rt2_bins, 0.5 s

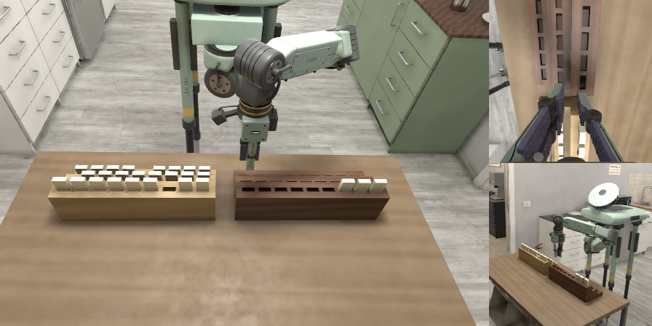R 617 53 184, 0 1 -100, 100 1 0, 18. Base. Camera 1135 -19 742, -67 8 -74, 4 100 7

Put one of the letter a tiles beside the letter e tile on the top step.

0 118 35 121 128 128 128 216 128 128 128
